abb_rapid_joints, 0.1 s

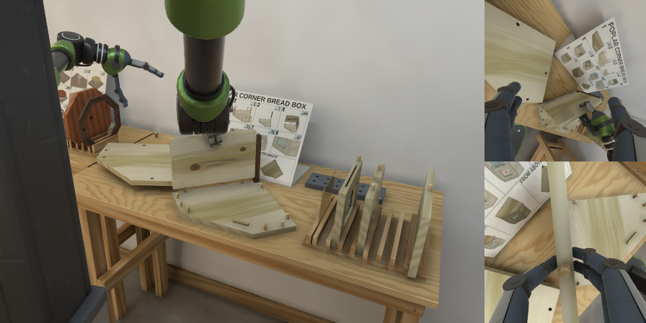R joints -17 35 58 -4 -52 163, 738 -62 177, 12 -24 -96, -87 -50 2, 14, tips 0 -15 145, 12 16 146, -12 16 146. L joints 12 37 64 74 -77 95, 779 186 319, 40 -48 -78, 26 -76 60, 126, tips 0 75 145, 12 -74 147, -12 -74 147. Torso joints 828. Base. Camera -421 -355 654, 90 15 -42, 18 -98 2
T_ROB_R: MoveAbsJ [-17.3,35.3,58.0,-4.5,-51.8,163.2], vmax, fine, tool0;
T_ROB_R: g_MoveTo 13.6;
T_ROB_R: Set_thumb [0.0,-15.2,145.0];
T_ROB_R: Set_index [11.5,15.5,146.3];
T_ROB_R: Set_middle [-11.5,15.6,146.3];
T_ROB_L: MoveAbsJ [12.1,37.4,64.1,74.3,-76.6,94.6], vmax, fine, tool0;
T_ROB_L: g_MoveTo 126.1;
T_ROB_L: Set_thumb [0.0,75.2,145.4];
T_ROB_L: Set_index [11.5,-74.1,146.5];
T_ROB_L: Set_middle [-11.5,-74.1,146.5];
Set_torso [828.2];
Set_base [0.0,0.0,0.0];

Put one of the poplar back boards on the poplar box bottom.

T_ROB_R: MoveAbsJ [-17.4,35.4,56.8,-4.6,-50.7,163.4], vmax, fine, tool0;
T_ROB_R: g_MoveTo 0.0;
T_ROB_R: Set_thumb [0.0,-0.2,138.7];
T_ROB_R: Set_index [11.5,2.7,141.5];
T_ROB_R: Set_middle [-11.5,2.8,141.4];
T_ROB_L: MoveAbsJ [12.1,37.3,64.2,74.4,-76.6,94.6], vmax, fine, tool0;
Set_base [0.1,0.0,0.0];
